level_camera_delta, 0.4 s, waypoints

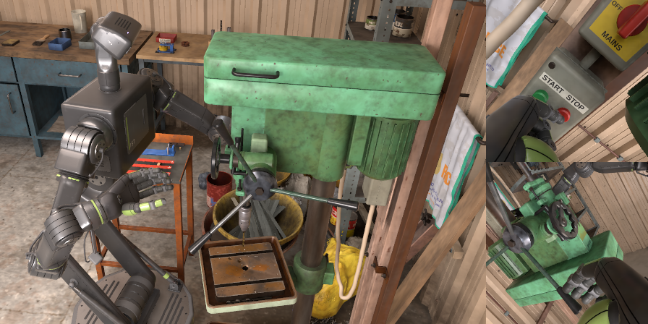R -154 627 832, 96 -27 -3, 6 12 99, 60, tips 15 9 124, 21 84 125, 4 84 125, -12 85 122, -27 87 109. L 407 825 1273, 41 26 -88, -89 -9 -44, 69, tips 15 12 123, 14 -100 125, 7 -44 74, -10 -40 66, -22 -39 59. Base. Camera 1864, 2 54 84, 100 -4 0

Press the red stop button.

R502500500500500501501t500500500i500500500m500499500r500499500l500500500 L490501499500501500502t501499500i503491497m500500500r500500500l500500500 B500500500
